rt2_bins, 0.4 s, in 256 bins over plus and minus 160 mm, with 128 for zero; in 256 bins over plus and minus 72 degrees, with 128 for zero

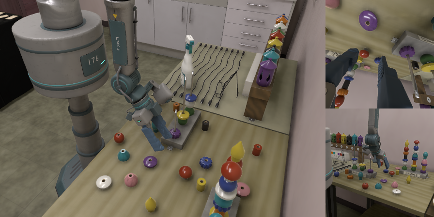R 558 -129 106, 56 8 -83, -8 100 4, 53. Base. Camera 829 -688 731, -36 69 -62, 89 46 0

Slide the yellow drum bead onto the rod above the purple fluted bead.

0 188 94 131 127 127 122 137 128 128 128
